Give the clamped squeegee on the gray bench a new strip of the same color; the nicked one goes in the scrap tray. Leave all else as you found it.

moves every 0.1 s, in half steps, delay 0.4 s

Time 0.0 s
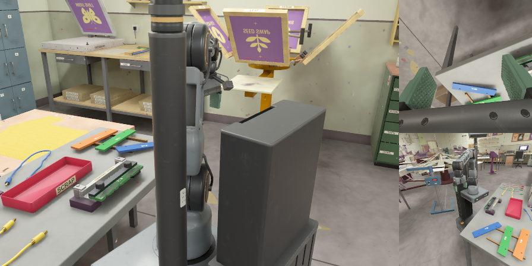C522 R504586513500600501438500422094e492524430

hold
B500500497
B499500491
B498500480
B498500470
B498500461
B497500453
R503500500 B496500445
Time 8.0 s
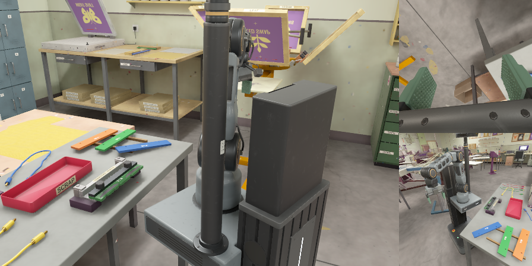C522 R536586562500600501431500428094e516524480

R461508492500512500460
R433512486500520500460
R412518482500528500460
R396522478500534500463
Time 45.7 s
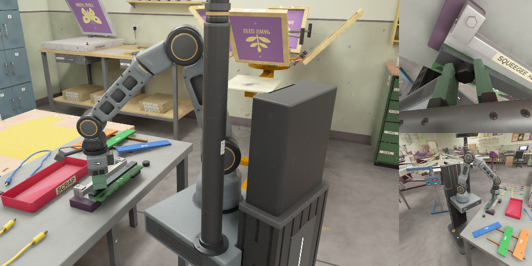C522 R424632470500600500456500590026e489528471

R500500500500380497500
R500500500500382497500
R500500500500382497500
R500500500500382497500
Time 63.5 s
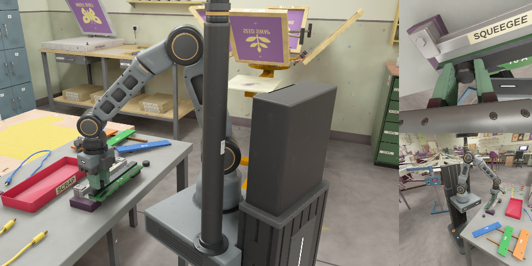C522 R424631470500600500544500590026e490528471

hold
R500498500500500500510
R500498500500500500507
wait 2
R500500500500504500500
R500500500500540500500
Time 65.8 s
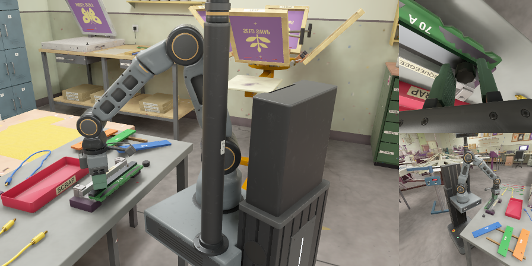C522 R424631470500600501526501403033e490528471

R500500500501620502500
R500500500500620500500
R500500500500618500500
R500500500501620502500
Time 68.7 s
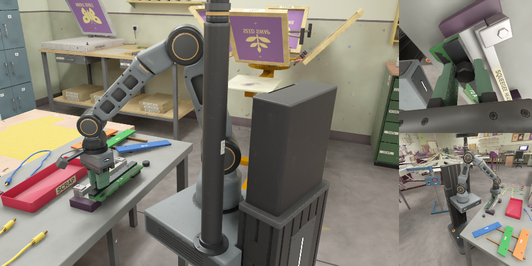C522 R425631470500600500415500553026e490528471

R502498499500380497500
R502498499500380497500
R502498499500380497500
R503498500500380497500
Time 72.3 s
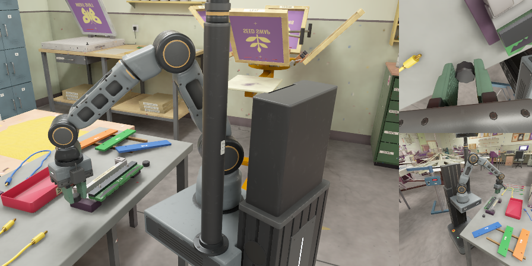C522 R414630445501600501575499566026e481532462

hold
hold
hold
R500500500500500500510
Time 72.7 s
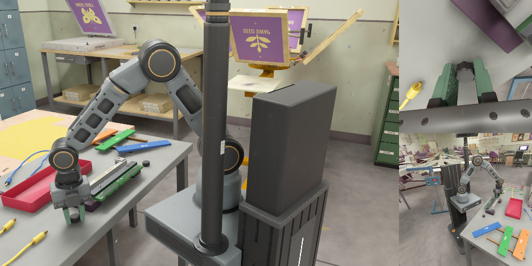C522 R414644443500600500588500547026e473536460

R500500500500500500507
hold
hold
R500498500
R500486500
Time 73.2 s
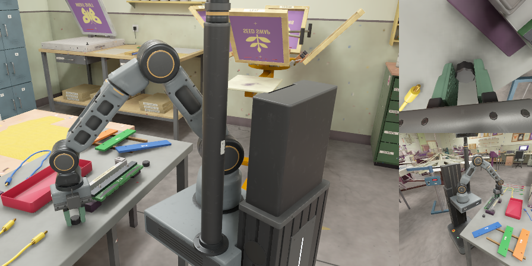C522 R414644443500600501588500547026e473536460

R500470500
R501448502500512500500
R502426506500526500500
R512422531500536500500
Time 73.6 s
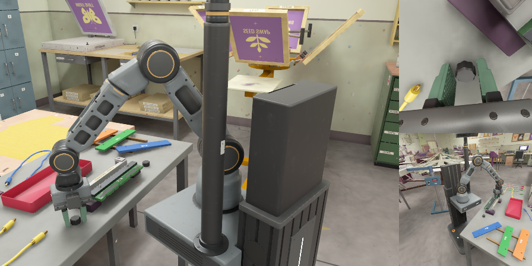C522 R414644443500600501588500547033e473536460

R525432561500544500500
R535458587500548500500
R539484599500548500500
R542498605499548498500
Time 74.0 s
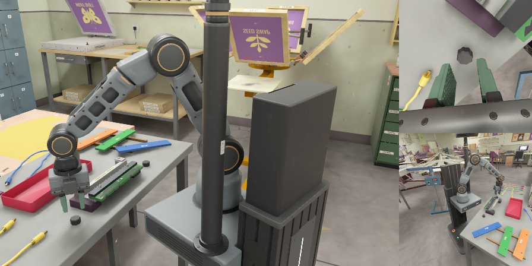C522 R414631444500600500594500535033e479533462

R542502605502548499500
R541510600502546499500
R537520593502544499500
R526534569500532500500
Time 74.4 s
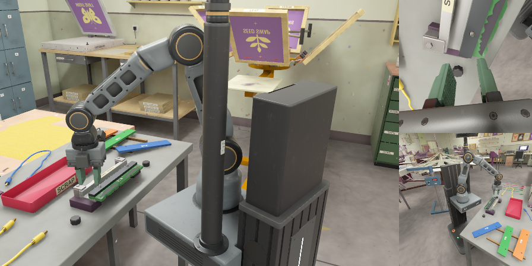C522 R422624463499600500600501500033e491527469

R514544537500518500500
R506542513502508499500
R502534503
R501520502
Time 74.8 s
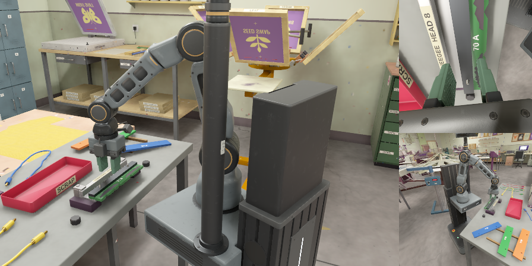C522 R430626484500600500595500468033e497526473

hold
hold
R500500500
R500500500500500500492
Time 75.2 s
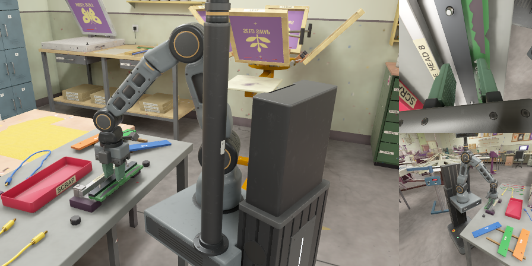C522 R432634487500600500593500462033e493527475

hold
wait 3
R500500500500500500492
hold
hold
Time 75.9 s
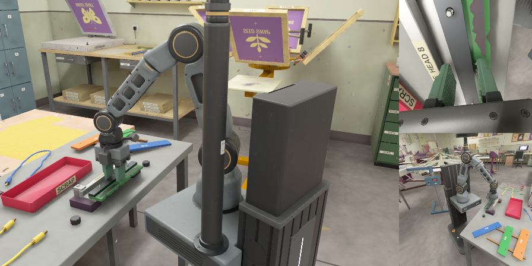C522 R432635487500600500593500462031e492527475

hold
R500500500500500500492
hold
hold
R500488500
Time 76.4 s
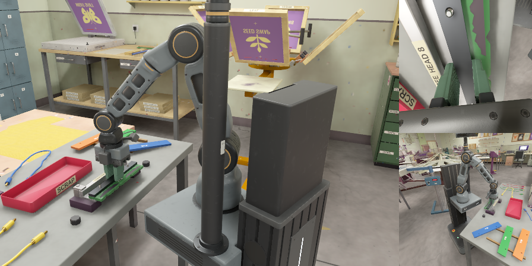C522 R432635487500600500593500462022e492527475

R500474500
R497462500
R490456503
R466462514
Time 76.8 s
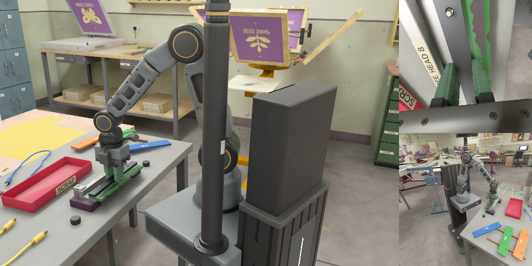C522 R432634487500600500593500462021e492527475

R437472527
R413490535
R409510536
R431548529
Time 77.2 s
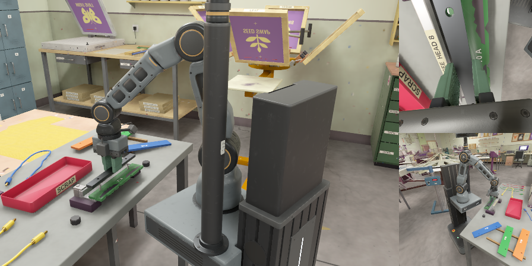C522 R430626487500600500593500463021e496526475

R462580517
R487582506
R497568500
R502548499
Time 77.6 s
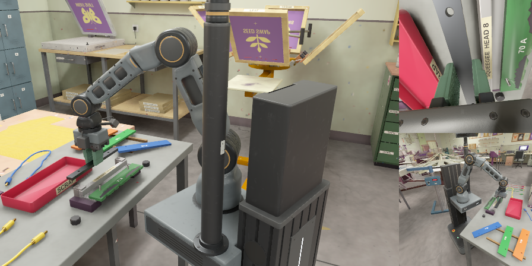C522 R412626495501600500593499463021e484530478

R502528499
R501512502
R500502500
hold
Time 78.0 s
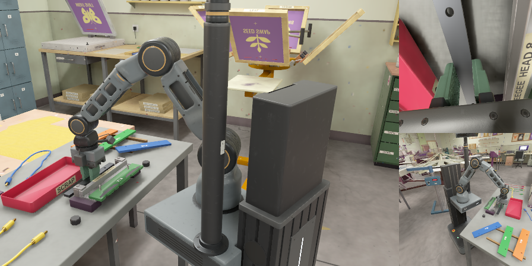C522 R409643496501600500593500462021e472537481

hold
R500500500500500500534
hold
hold
hold
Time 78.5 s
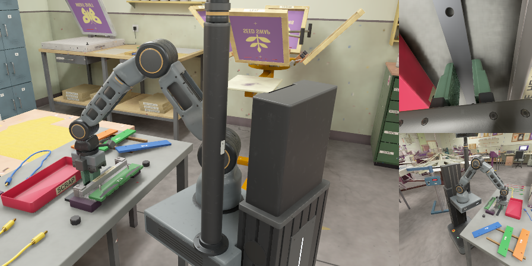C522 R409645496500600500593500462021e470538482

hold
hold
hold
hold
R501498502
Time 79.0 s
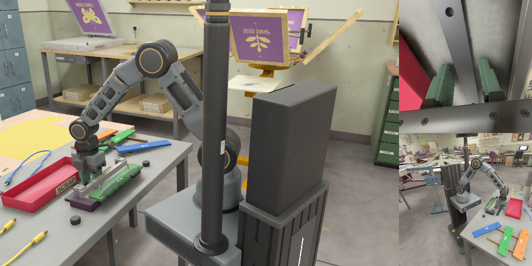C522 R409645496500600500593500462042e470538482

R500484500
R500466500
R502440499
R506424495
R525424473
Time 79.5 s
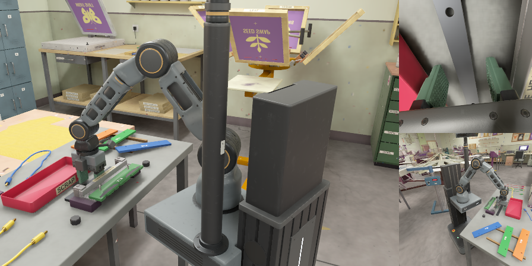C522 R409645496500600500593500462055e470538482

R547438450
R565464431
R573492425
R565518431
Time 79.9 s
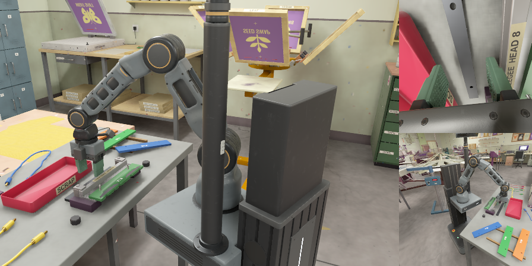C522 R410633496500600500593500462055e477534480

R554534445
R531542468
R513542487
R503538498
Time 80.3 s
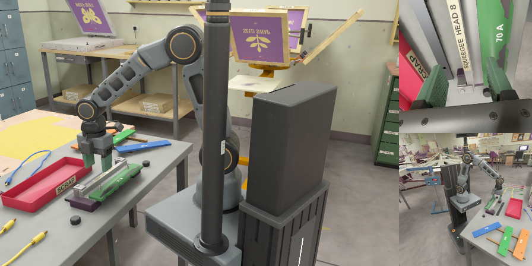C522 R422625482500600501593500463055e492527474

R500532500
R500518500
hold
R500500500
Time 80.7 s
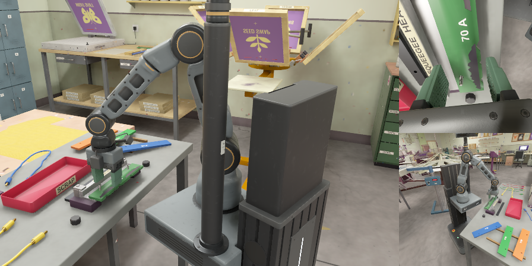C522 R429633474500600500593500462055e493527472

hold
R498500501500502500492
hold
hold
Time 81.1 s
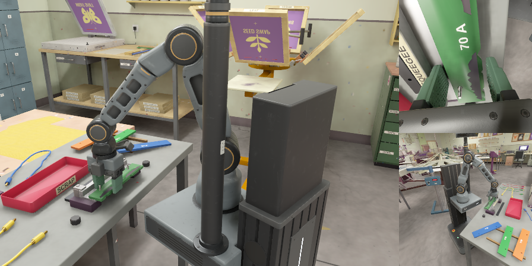C522 R430637474500600500593500462055e490528472

hold
R502500499500500500492
hold
R500500500498500501500
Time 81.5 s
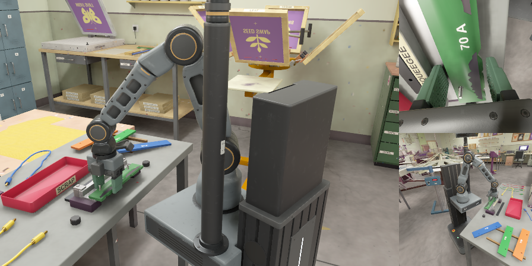C522 R429637474500600500592500462055e489528472

R500496500497500502500
R498492501492500503492
R500486500488500504500
R501484502485500507500
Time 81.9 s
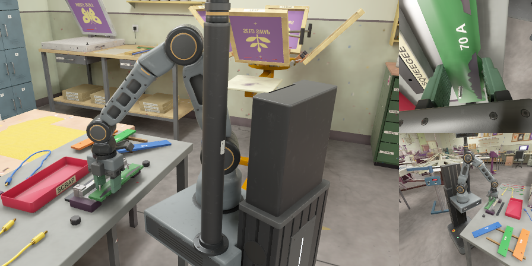C522 R430637474500600500592500462046e490528472

R501482502485500507500
R501482502485500504500
R501482502487500506500
R498488501489500506500
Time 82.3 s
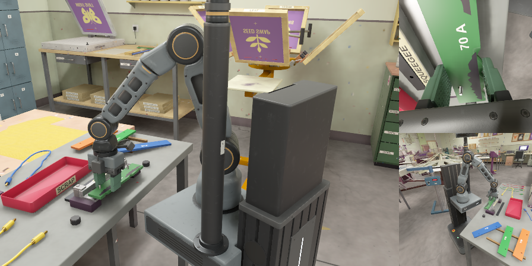C522 R429636474498600495592500462046e491527473

R497494502492502503500
R494496502496504501500
R492500503500508500500
R490502503502510499500
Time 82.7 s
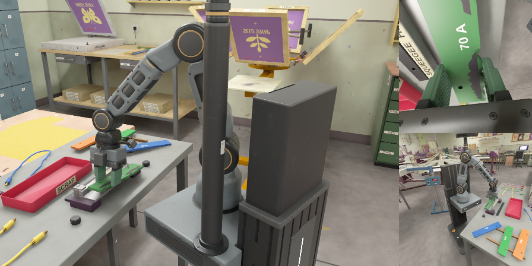C522 R430632474493599484592500462046e495526474

R491504502502510499500
R494506502502506499500
hold
hold
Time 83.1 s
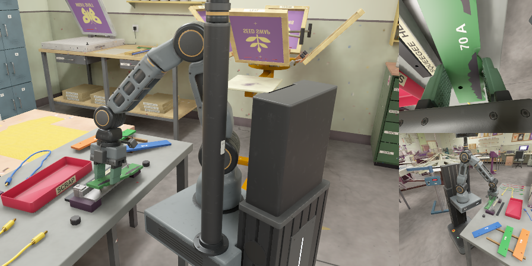C522 R428631475491598481591500459046e495526474

R498502501501502502510
R498502501501502502507
hold
hold
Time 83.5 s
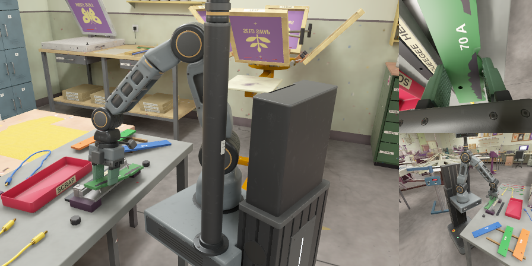C522 R427632475491598482589500455046e494526474

R501500502502500499500
R507498512503500498500
R515498529506500495500
R526496549511500494500
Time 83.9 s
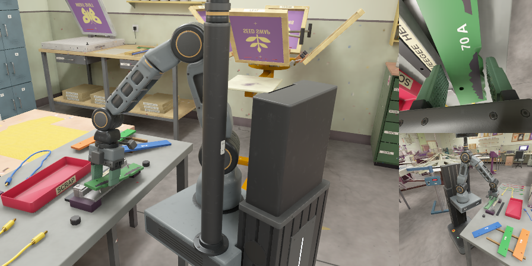C522 R427632475491598483589501454056e494526474

R532496564515500493500
R536494571517500492500
R534496570517500492500
R526510553512500493500
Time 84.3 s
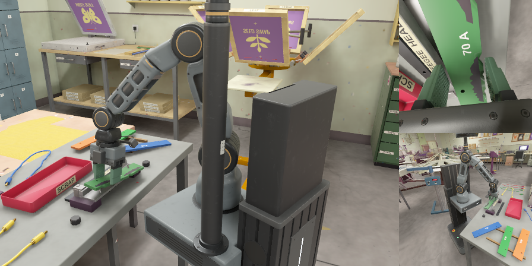C522 R429632478493599485589500454053e495526475

R519524534508500497500
R508530517
R504526505502500499500
R500514500
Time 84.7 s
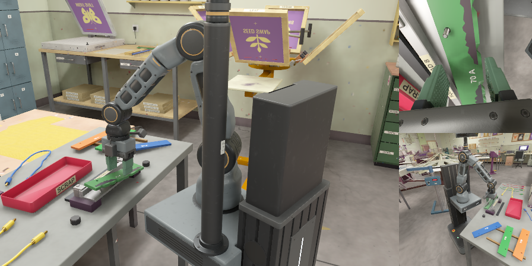C522 R436631493498600496589500454053e498526476

hold
hold
R500500500500500500492
hold
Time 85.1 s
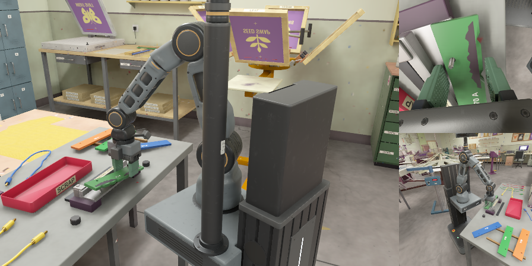C522 R438636497500600500589500454053e495526478

hold
R500498500500500500492
hold
hold
R500500500500500500492
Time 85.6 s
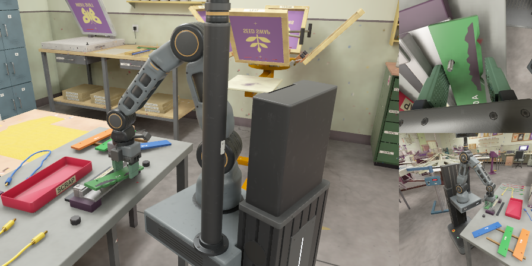C522 R438637497500600500589500454049e494527478

hold
hold
R500486500
R500472500
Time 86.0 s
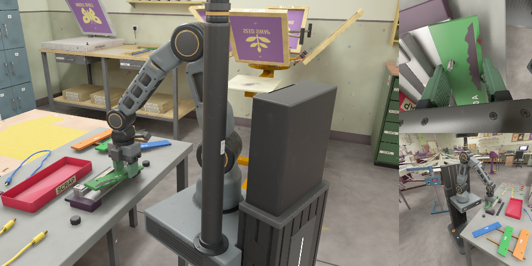C522 R438637497500600500589500454047e495527478

R500464500
R496462501
R481458502502498499500
R464456503
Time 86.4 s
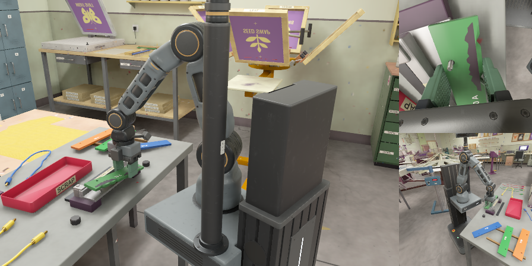C522 R438636497500600500589500454046e495526478

R431468506503496500500
R403484510504494499500
R389496511506492498500
R388500509504492499500
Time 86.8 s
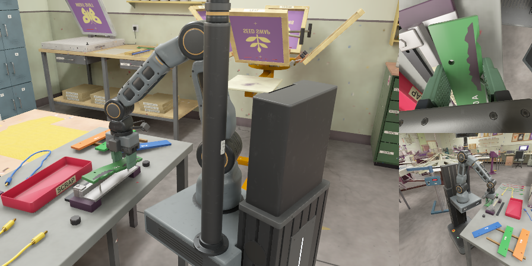C522 R437627497500600500589500454046e500525476

R386500511504492499500
R386502511504494499500
R389508511504494499500
R393518510504492499500
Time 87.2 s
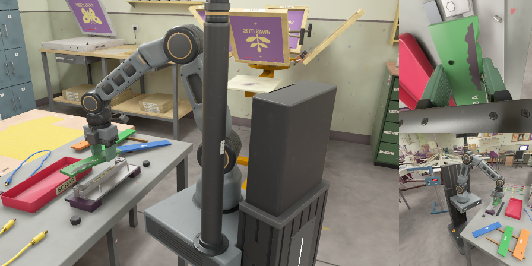C522 R418623499502600504591500458046e487529479

R419550507504492499500
R451578506504494502500
R478580504
R494566502
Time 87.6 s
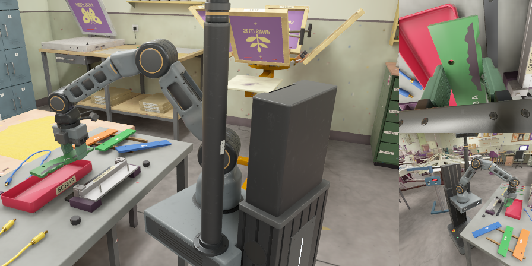C522 R393623502503600507593500463046e468540482

R500546500500500500500
R502526499
R502512499
hold
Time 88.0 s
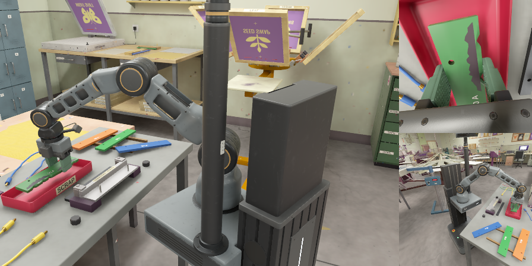C522 R381637503503599510594500467046e455552483

hold
hold
R500498500500500500511
hold
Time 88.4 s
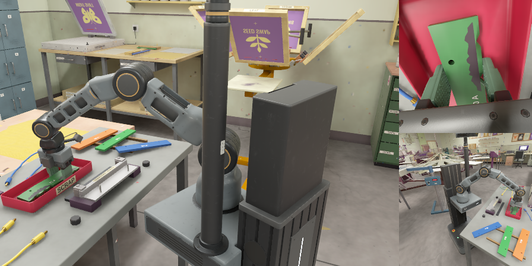C522 R381644503503599510594500467046e453555484

R500500500
hold
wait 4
R500490500
R500476500
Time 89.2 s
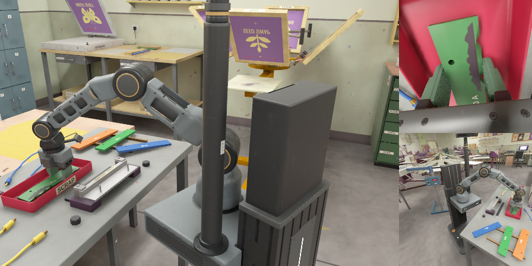C522 R381644503503599510594500467046e453555484

R502454503
R505430509
R511426530498500501500
R522438564496502501500
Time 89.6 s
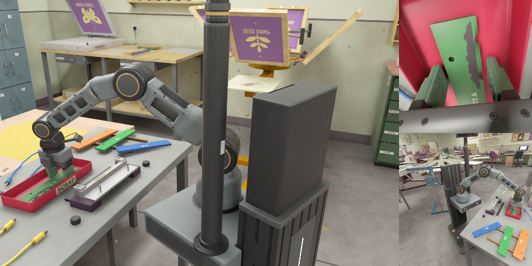C522 R381644503503599510594500467057e453555484

R532462592
R536484601496502501500
R539496604
R538500607497502502500
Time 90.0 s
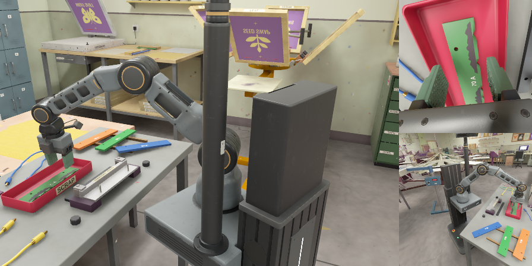C522 R382631506503599510594501467057e458550484

R538500607497502502500
R538500607497502500500
R538500607497502500500
R537502606496502501500
